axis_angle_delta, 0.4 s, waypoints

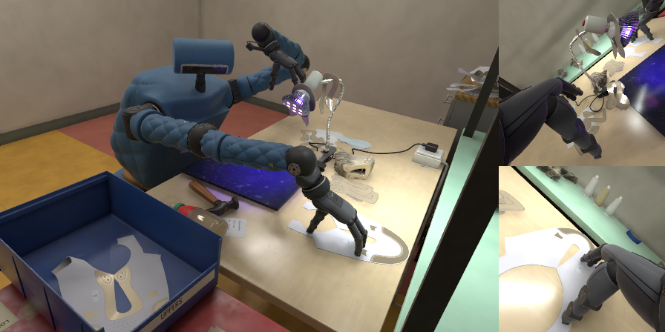R 906 -276 16, 2 6 -100, 98 21 3, 96, tips 17 -13 122, 29 105 124, 6 107 125, -18 107 121. L 497 173 208, 17 0 -99, -99 0 -17, 96, tips 17 13 122, 29 -106 123, 6 -107 125, -18 -107 121. Camera 1070 -992 562, -45 76 -47, 83 55 9

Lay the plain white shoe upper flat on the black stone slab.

right position: 0.0 -0.2 -0.5; rotation: -0.10 0.76 -0.64 0.3; gripper: 5.8; thumb: 0.3 3.4 0.4; index: -0.1 -1.4 0.4; middle: 0.0 -1.8 0.2; ring: 0.2 -1.8 0.3
left position: 0.1 0.0 0.0; rotation: 0.30 0.95 0.00 0.1
